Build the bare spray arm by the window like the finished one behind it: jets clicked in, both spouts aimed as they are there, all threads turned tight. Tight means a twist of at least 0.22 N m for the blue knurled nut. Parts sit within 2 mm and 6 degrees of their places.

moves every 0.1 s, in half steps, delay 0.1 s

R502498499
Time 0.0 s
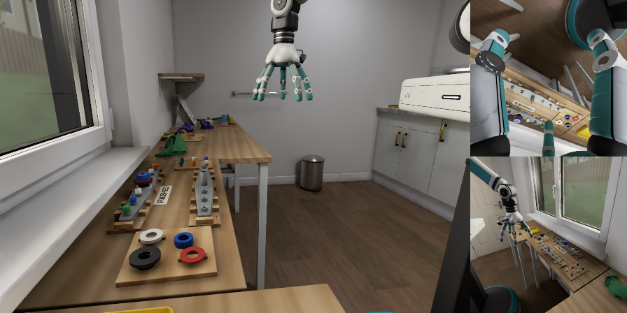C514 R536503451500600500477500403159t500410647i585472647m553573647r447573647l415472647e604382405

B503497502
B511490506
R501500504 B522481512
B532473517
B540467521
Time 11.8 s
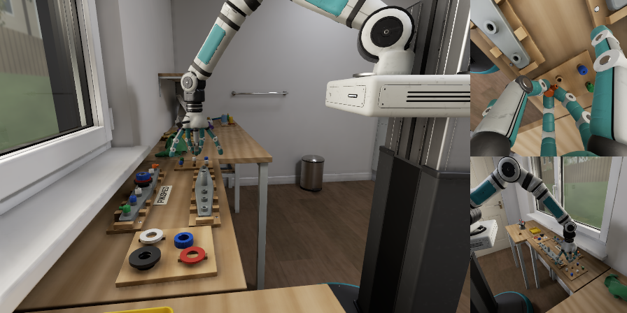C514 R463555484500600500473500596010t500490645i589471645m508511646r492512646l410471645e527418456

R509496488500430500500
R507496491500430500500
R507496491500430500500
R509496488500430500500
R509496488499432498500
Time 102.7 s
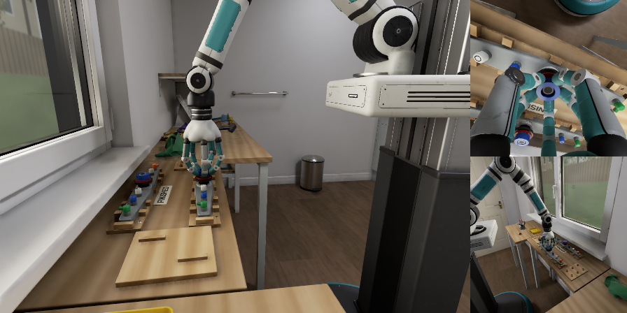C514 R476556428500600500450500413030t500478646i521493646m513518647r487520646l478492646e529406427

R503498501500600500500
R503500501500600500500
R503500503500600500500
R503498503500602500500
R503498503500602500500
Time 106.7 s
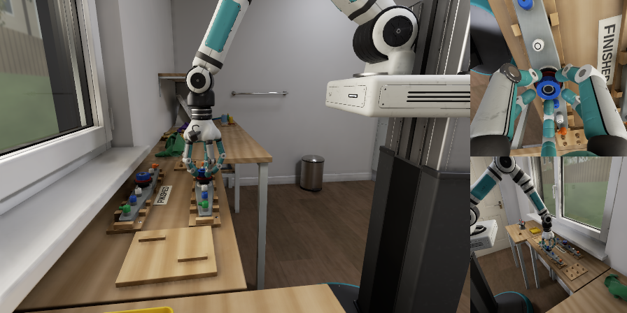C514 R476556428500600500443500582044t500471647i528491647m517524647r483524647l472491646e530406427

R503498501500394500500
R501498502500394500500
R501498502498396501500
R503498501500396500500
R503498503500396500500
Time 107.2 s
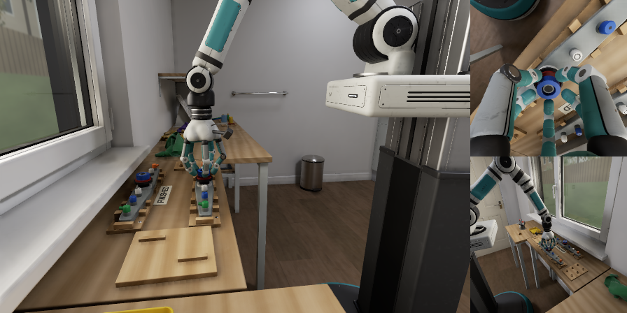C514 R476556428500600500400500495043t500471647i528491647m517524647r483524647l472491646e530406427

R501498502500396500500
R501498502500396500500
R503500501500398500500
R503500501500400500500
R503498501500400500500
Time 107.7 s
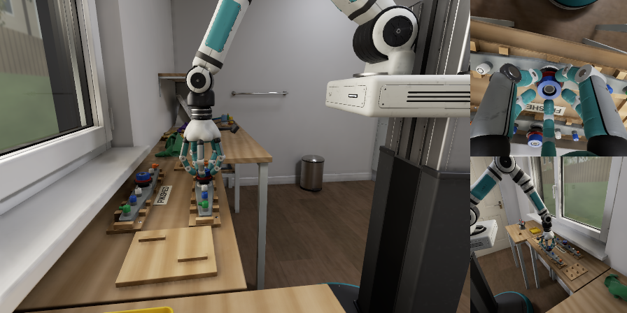C514 R476556428500600500450500413043t500471647i528491647m517524647r483524647l472491646e530406427

R503498501500400500500
R503498501500400500500
R501498502500400500500
R501498502500400500500
R503498501500400500500
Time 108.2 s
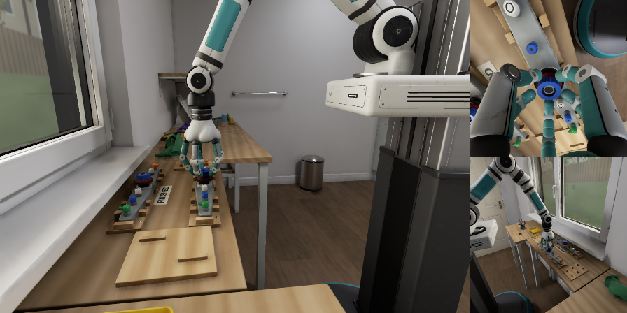C514 R476556428500600500534500406043t500471647i528491647m517524647r483524647l472491646e530406427

R503498501498400501500
R503498501498404501500
R503498501500436500500
R501498502500474500500
hold
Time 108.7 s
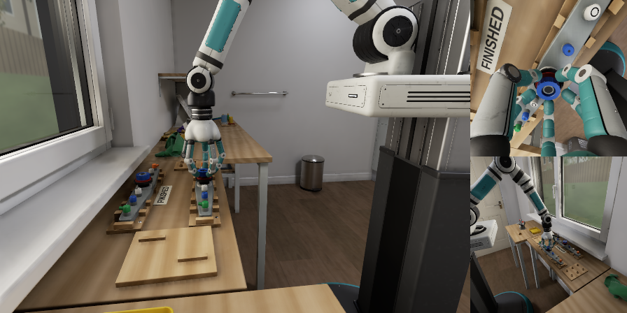C514 R476556428500600500596500472043t500471647i528491647m517524647r483524647l472491646e530406427

hold
R503498501501506502500t500502500i499500500m499499500r500499500
R504498501501510502500t500505499i496501500m497497500r502496500l504501500
Rt500506499i495501500m497496500r503496500
R503498501500504500500t500505500m497496500r503496500l504501500
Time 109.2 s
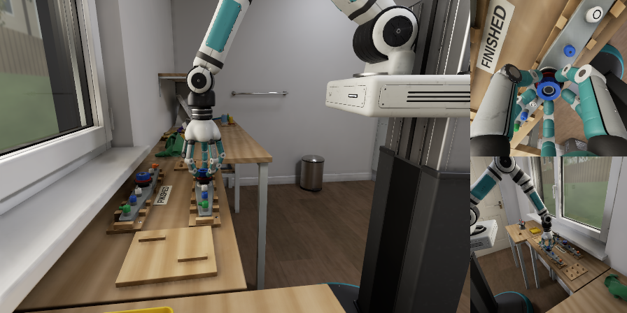C514 R476556428499600500596501471041t500472647i527491647m517523647r483523647l472491646e530406427

Rt500504500i495502500m497496500r503496500l504501500
R503500501500502500500t500499500i495502500m497496500r503496500l504501500
R503500503500504500500i499500500m500499500r500500499l504501500
R503500501500510500500t500504499i496501498m498496498r503496498l503501499
R501502502500534500500t500510496i490504494m494491494r507491494l509503495
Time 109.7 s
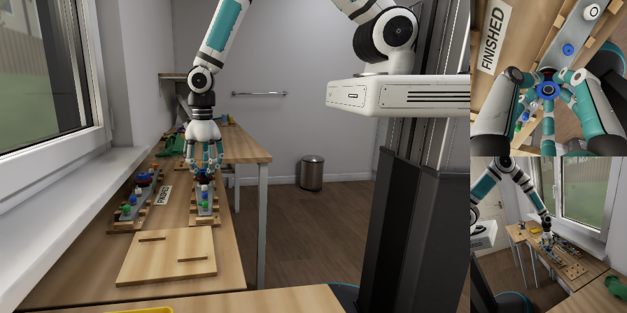C514 R476556428500600500595501469033t500475647i523492647m514519647r486520647l477492647e530406427

R501502502500560500500t500514494i483506490m489486490r511485491l516505491
R503502501498582501500t500514493i481507490m487485490r511483490l518505490
R503500501498596501500l517505491
R503500503500600500500i482506491
R501500502500600500500
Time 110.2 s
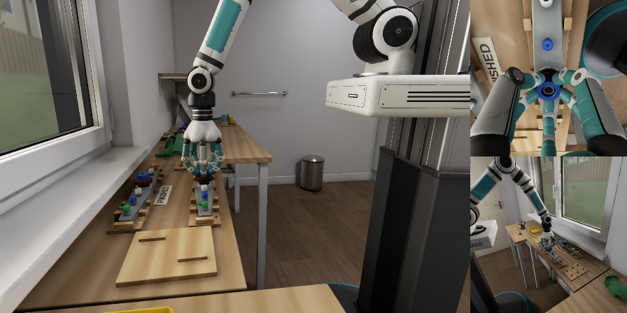C514 R476556428500600500559500419030t500477646i521493646m514518646r486519646l478493646e530406427

R501500502500600500500r511484491
R501500502500600500500
R503500501500600500500
R503500501500602500500
R503500501500602500500
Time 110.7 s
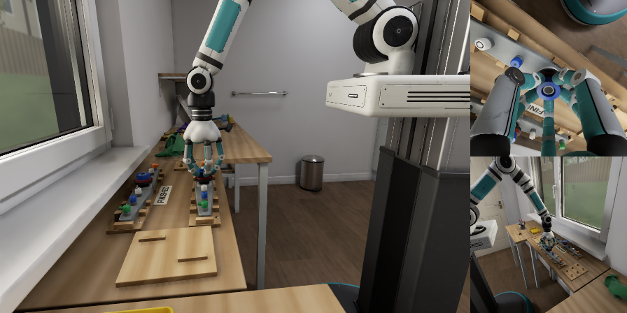C514 R476556428500600501468501405030t500477646i521493646m514518646r486519646l478493646e529406427

R503500501500602500500
R501500502500604500500
R501500504500604500500
R503500503500604500500
R503500501500606500500
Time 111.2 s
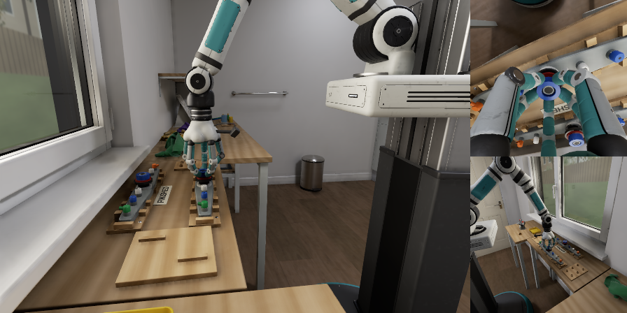C514 R476556428501600500403501475030t500477646i521493646m514518646r486519646l478493646e529407427

R503500501500606500500
R503500501500606500500
R503500501501606502500
R503500501501604502500
R503500501500602500500
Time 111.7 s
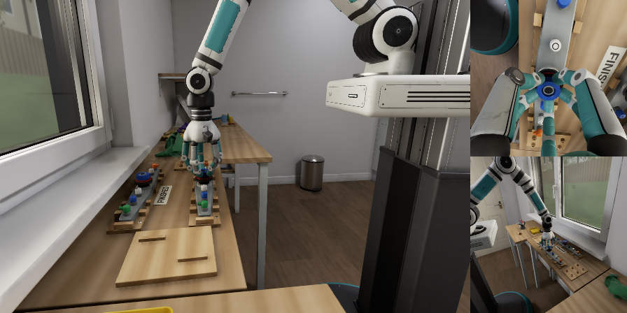C514 R476556428500600500428500569030t500477646i521493646m514518646r486519646l478493646e529407427

R503500501498602501500
R503500501500602500500t500514493i483506491r512484490l516505492
R503500501500600500500
R503500501500600500500
R503500501500600500500
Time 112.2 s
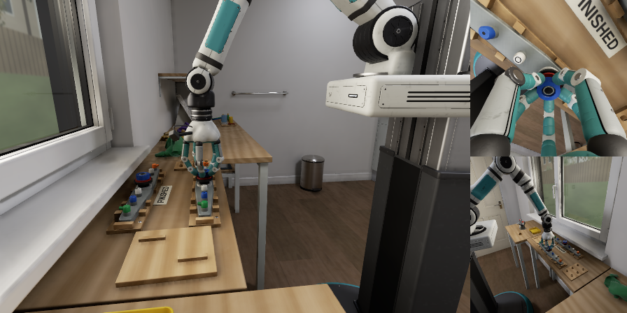C514 R476556428500600500517500599030t500477646i521493646m514518646r487519646l478493646e529406428

R503500501500600500500
R503500501500600500500
R503500501500598500500
R503500501501576502500
R503500501501546502500
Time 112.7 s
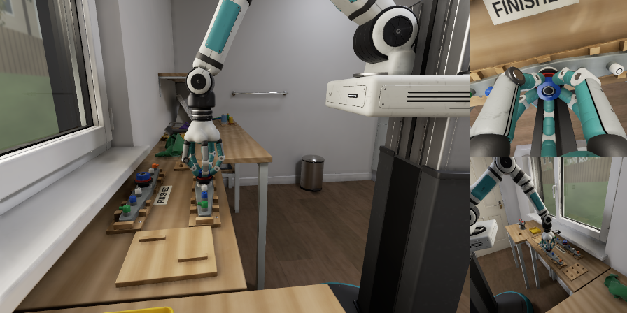C514 R476556428500600500590500543030t500477646i521493646m514518646r487519646l478493646e529407428

R503500501500522500500
hold
hold
R501498502t500512494i485505492m489488492r509486491l513504493
R501496502t500505498i494502497m495495497r504494497l506502498
R503496501500494500500t500499500i501500500m501500500r501500500l500500501
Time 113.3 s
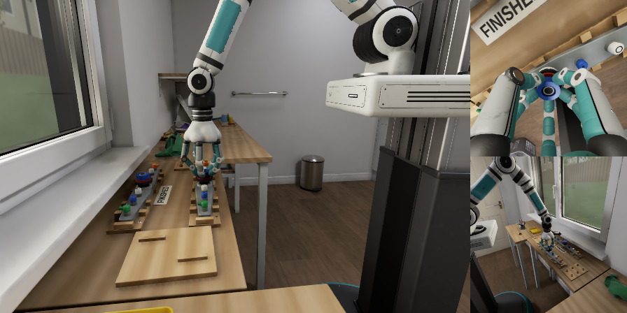C514 R476556428500600500598500522030t500477646i521493646m514518646r487519646l478493646e529406427

R503496501500484500500r500501500l499500500
R503496501500466500500t500499500m501500500
R501498502498446501500i500500499m500500499r500501500l499500499
R501498502498424501500t500498499i501499499m501502499r499502499l498500499
R501498502500408500500t500496499i504498499m503503499r498503499l496499499
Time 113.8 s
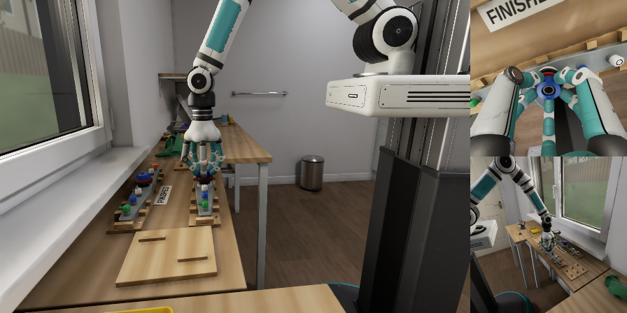C514 R477556428500600500589500546034t500475647i524493647m515520647r486521647l476492647e530406428

R500498500500402500500i503498500m503503500r498503500
R503498501500400500500i503499500l498499500
R503498501500400500500t500499501i502499501m501501501
R503498501498400501500t500499501r499500500l500500501
R503498501498400501500m500501500l499500501
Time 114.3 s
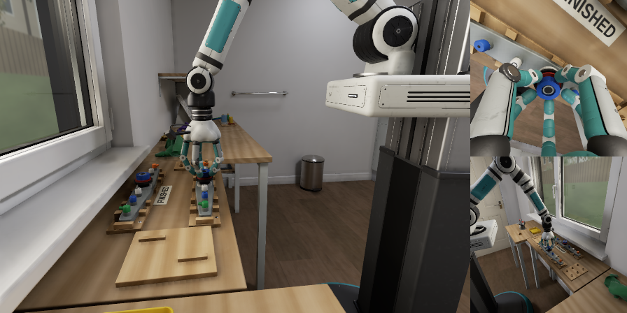C514 R476556428500600500516500599042t500471646i527491646m518523646r484524647l473491646e529406427

R501498502500400500500
R501498502500400500500
R503500501500398500500
R503500503500396500500
R503498501500396500500
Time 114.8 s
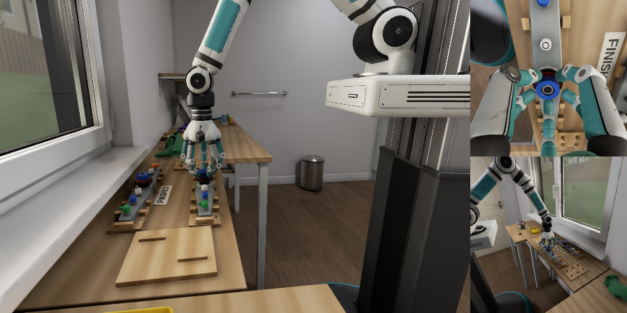C514 R476556428501600500428500569043t500471647i528491647m518524646r483524646l472491647e529406427

R503498501500396500500
R503498501500396500500
R501498502500394500500
R501498502500394500500
R503498501500396500500
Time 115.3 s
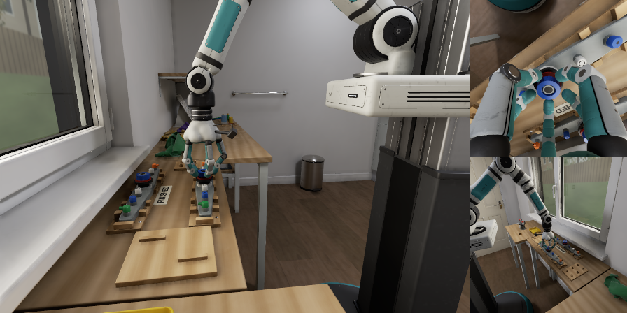C514 R476556428500600501403501476043t500471647i528491647m518524646r483524646l472491647e529406427

R503498501500396500500
R501498502500396500500
R501500502500396500500
R503500501500398500500
R503498501500400500500
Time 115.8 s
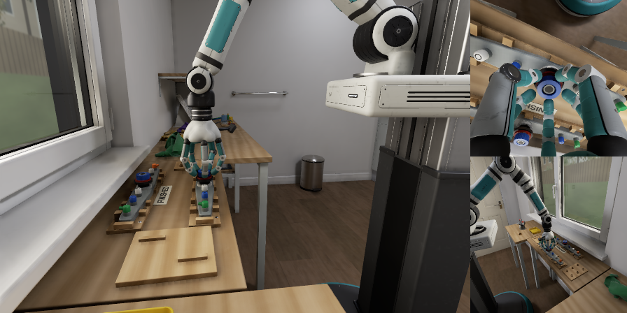C514 R476556428500600501459501409043t500471647i528491647m518524646r483524646l472491647e529406427

R503498501500400500500
R503498501500400500500
R503498501500400500500
R503498501500400500500
R501498502500400500500
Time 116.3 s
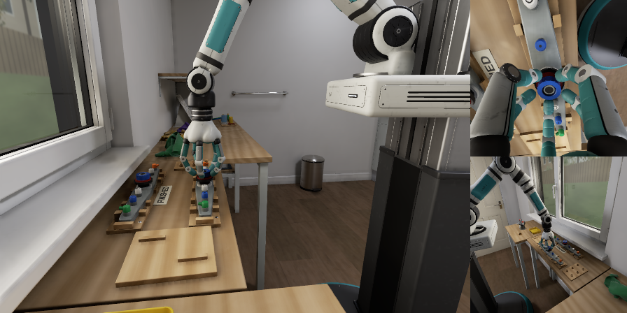C514 R476556428500600501560501420043t500471647i528491647m518524646r483524646l472491647e529406427

R501498504500406500500
R503498503500440500500
R503498501500478500500
hold
hold
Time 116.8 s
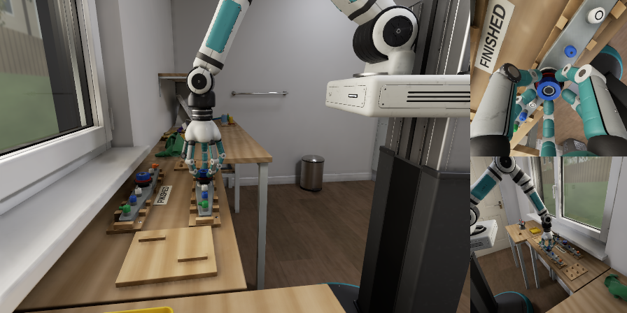C514 R476556428500600501597500474043t500471647i528491647m518524646r483524646l472491647e529406427

R503498501498504501500t500502500i499500500r501499500l501500500
R503498501498508501500t500505500i495502500m497497500r503496500l505501500
Rt500505500
R501498502500504500500t500505500i495502500m497497500r503496500l505501500
Rt500505500i495502500m498496500r503496500l505502500
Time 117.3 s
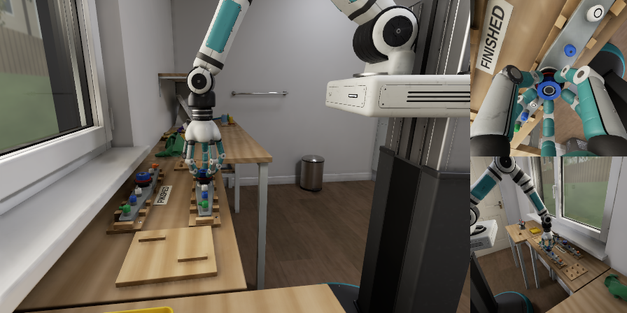C514 R476556428500600500596500471037t500475647i525492647m516522646r485521647l475492647e530406427

R503500501500502500500t500505500i497501500m498496500r500499500l505502500
R503500501500504500500t500500499i499500500m501500500l505502500
R503500501500508500500t500505497i492502496m496495497r505493496l506502497
R503502501500534500500t500510494i485504492m492489493r509487492l513504492
R503502501500562500500t500514493i480507489m488484490r512483490l518505489
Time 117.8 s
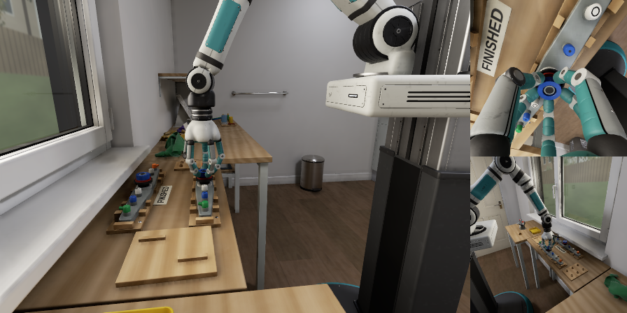C514 R476556428500600500594500466034t500477647i523493647m515521647r485520647l478493648e529406427

R503502501498582501500m488486491
R503500501498594501500r511485491
R503500501500600500500
R503500501500600500500
R503500501500600500500
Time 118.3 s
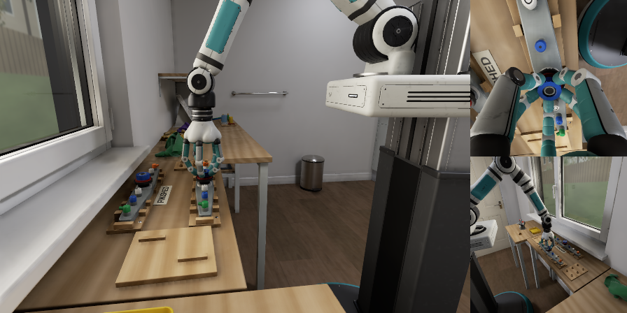C514 R476557428500600500543500410031t500478646i522493647m515519646r486519646l480493646e529406427

R503500501500600500500
R502500499500600500500
R502500499500602500500
R501500502500602500500
R501500502500600500500
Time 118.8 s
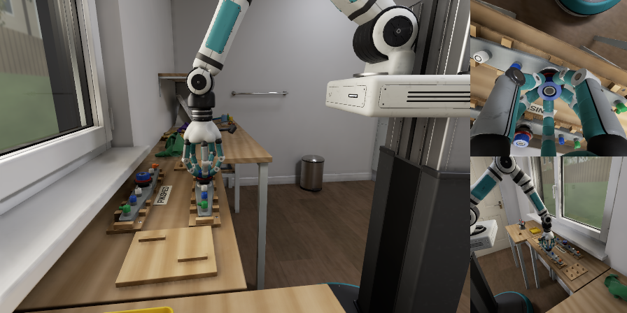C514 R476557428500600501450501413031t500478646i522493647m515519646r486519646l480493646e529407427

R501500502501600502500r512486491l517504491
R501500502501600502500
R501500502498600501500
R501500502500602500500
R501500502500602500500
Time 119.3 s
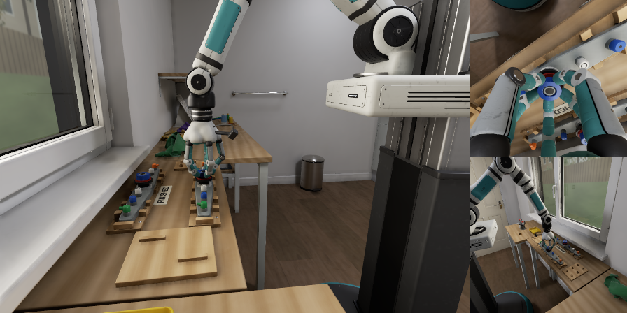C514 R476557428500600500400500492031t500478646i522493647m515519646r486519646l480493646e529407427

R503500501501600502500
R501500502501602502500
R501500502500604500500
R501500504500606500500
R501500504500606500500
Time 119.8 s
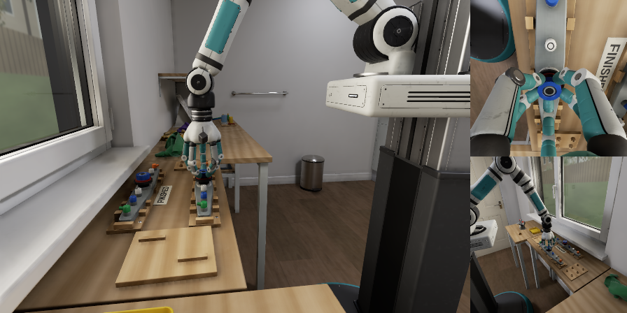C514 R476557428500600500438500578031t500478646i522493647m514519646r486519646l480493646e529407427

R501500502500604500500i481506490m488487491r513487491
R503500501500604500500
R503500503500606500500
R503500503500606500500
R503500503500604500500
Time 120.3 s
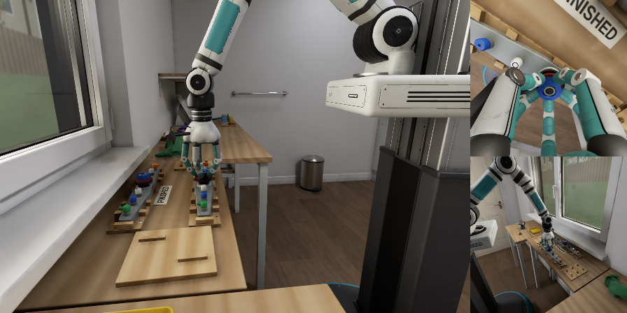C514 R476557428501600500524500597031t500478646i522493647m514519646r487519646l480493646e529407427

R503500503500602500500
R503500503500600500500
R503500503500576500500
R503500503500544500500
R503500503500520500500
